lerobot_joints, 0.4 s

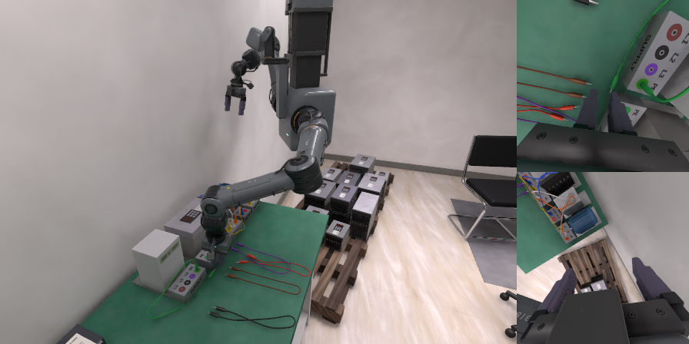R joints 0 141 47 138 -53 49 145, 312 -185 482, 18 5 -98, 61 -79 7, 94. L joints 74 70 -94 88 -66 1 -6, 458 463 86, 6 -13 -99, 92 -39 10, 21. Torso joints 510. Base. Camera 417 1217 817, -14 -88 -45, -99 17 -2
{"right_j1.pos": -0.4, "right_j2.pos": 141.1, "right_j3.pos": 46.6, "right_j4.pos": 138.1, "right_j5.pos": -53.1, "right_j6.pos": 48.5, "right_j7.pos": 145.5, "right_grip.pos": 100, "left_j1.pos": 74.5, "left_j2.pos": 70.3, "left_j3.pos": -93.6, "left_j4.pos": 88.3, "left_j5.pos": -66.3, "left_j6.pos": 1.4, "left_j7.pos": -6.1, "left_grip.pos": 22, "t1.pos": 509.7, "forward.pos": 0.0, "left.pos": 0.0, "turn_left.pos": 0.0}

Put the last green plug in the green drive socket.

{"right_j1.pos": -0.4, "right_j2.pos": 141.1, "right_j3.pos": 46.6, "right_j4.pos": 138.1, "right_j5.pos": -53.0, "right_j6.pos": 48.5, "right_j7.pos": 145.5, "right_grip.pos": 100, "left_j1.pos": 69.2, "left_j2.pos": 65.3, "left_j3.pos": -95.7, "left_j4.pos": 85.4, "left_j5.pos": -56.5, "left_j6.pos": -4.6, "left_j7.pos": -14.3, "left_grip.pos": 22, "t1.pos": 509.8, "forward.pos": 0.0, "left.pos": 0.0, "turn_left.pos": 0.0}
